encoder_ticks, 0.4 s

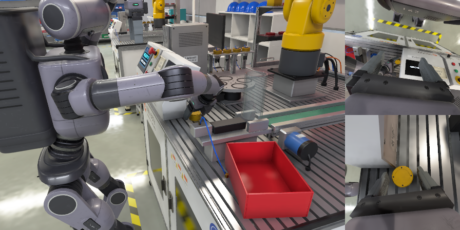R joints 102 27 -117 79 -37 53 -71, 498 -55 23, -10 60 -79, 99 17 0, 76. L joints 150 -3 -95 69 -30 103 -104, 275 -51 354, 0 0 -100, 0 100 0, 94. Torso joints 355. Camera 136 -955 468, 25 87 -42, 96 -29 -3
3212,2354,716,2951,1628,2648,1241,76,3755,2013,964,2830,1701,3220,870,94,355

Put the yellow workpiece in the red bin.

3213,2354,716,2951,1628,2649,1241,36,3755,2013,964,2829,1701,3221,870,94,355
